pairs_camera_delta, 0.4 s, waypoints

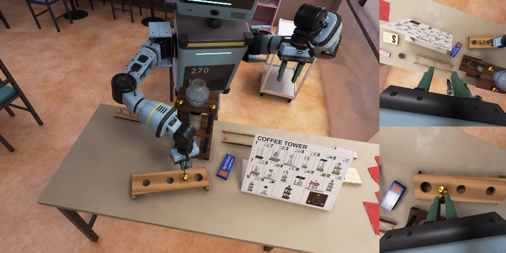R -21 180 970, -1 72 69, -91 28 -30, 12. L 362 -179 810, -6 77 64, -99 -11 4, 42. Base. Camera 993, 5 -67 -74

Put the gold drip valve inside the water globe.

R: position x=+36 y=-131 z=-73 rotation rx=+0.3 ry=-5.0 rz=-5.0 grip=-5 | L: position x=+0 y=+0 z=+0 | base forward=+0 left=+0 turn_left=+0.0
